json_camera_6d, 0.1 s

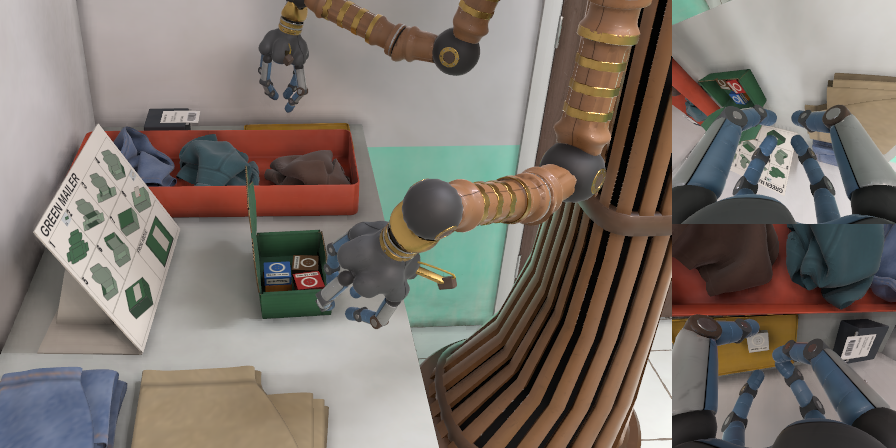R -166 -335 2058, -28 82 50, -75 -51 42, 43, tips 0 -60 179, 0 -8 168, -8 3 170, -60 0 179. L 13 116 1279, -41 48 77, 50 83 -25, 37, tips 0 29 179, 28 0 179, 0 -28 179, -28 0 179. Base. Camera 976, 2 -85 -53
{"right": {"position": [-0.166, -0.335, 2.058], "rotation": [-0.601, 0.256, -0.757, -0.749, -0.510, 0.422], "gripper": 0.043, "thumb": [0.000, -0.060, 0.179], "index": [0.000, -0.008, 0.168], "middle": [-0.008, 0.003, 0.170], "ring": [-0.060, 0.000, 0.179]}, "left": {"position": [0.013, 0.116, 1.279], "rotation": [0.762, -0.281, 0.583, 0.499, 0.829, -0.253], "gripper": 0.037, "thumb": [0.000, 0.029, 0.179], "index": [0.028, 0.000, 0.179], "middle": [0.000, -0.028, 0.179], "ring": [-0.028, 0.000, 0.179]}, "base": [0.000, 0.000, 0.000]}

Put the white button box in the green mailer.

{"right": {"position": [-0.176, -0.324, 2.109], "rotation": [-0.621, 0.282, -0.732, -0.745, -0.503, 0.438], "gripper": 0.028, "thumb": [0.000, -0.060, 0.178], "index": [-0.010, 0.000, 0.161], "middle": [0.001, -0.009, 0.161], "ring": [-0.060, 0.000, 0.178]}, "left": {"position": [0.013, 0.116, 1.280], "rotation": [0.762, -0.281, 0.583, 0.499, 0.829, -0.253], "gripper": 0.038, "thumb": [0.000, 0.029, 0.179], "index": [0.029, 0.000, 0.179], "middle": [0.000, -0.029, 0.179], "ring": [-0.029, 0.000, 0.179]}, "base": [0.000, 0.000, 0.000]}
